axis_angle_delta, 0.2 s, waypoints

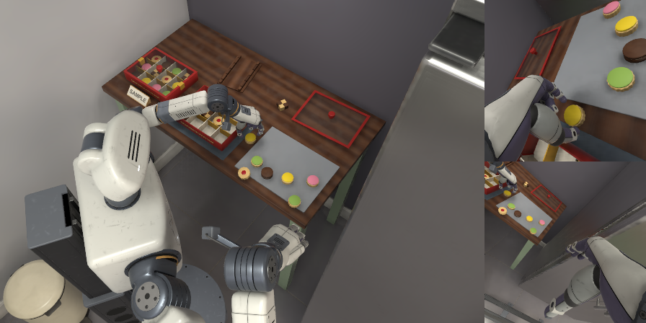R 321 -230 400, 0 0 -100, 82 57 0, 96, tips 15 -12 123, 21 106 124, 4 106 125, -13 107 122, -28 104 102. L 480 354 37, 1 0 -100, -97 23 -1, 31, tips 15 -15 125, 15 -79 125, 7 -43 75, -10 -40 66, -22 -39 59. Base. Camera 166 -507 1238, 17 52 -83, 94 -33 -1

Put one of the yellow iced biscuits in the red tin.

right position: 0.0 0.0 0.0
left position: 0.1 -0.1 -1.0; rotation: 0.07 0.71 0.70 0.4; gripper: 2.4; thumb: 0.0 -0.5 -0.1; index: 0.0 0.5 0.0; middle: 0.0 0.0 0.0; ring: 0.0 0.0 0.0; little: 0.1 0.0 -0.1
base: 0.0 0.0 0.0
